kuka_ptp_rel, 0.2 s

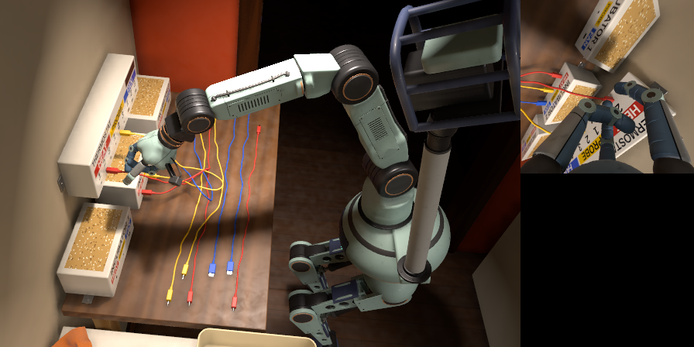R joints -18 13 81 -13 39 15, 621 163 218, 60 9 -80, 79 12 60, 31, tips 0 28 102, 18 10 147, -18 11 147. Torso joints 148. Base. Camera 346 938 1129, -2 -67 -74, -100 -5 7

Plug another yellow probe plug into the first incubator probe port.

PTP_REL {A1 -0.86, A2 -0.76, A3 1.68, A4 6.92, A5 -0.61, A6 -11.33}
GRIP(30.6)
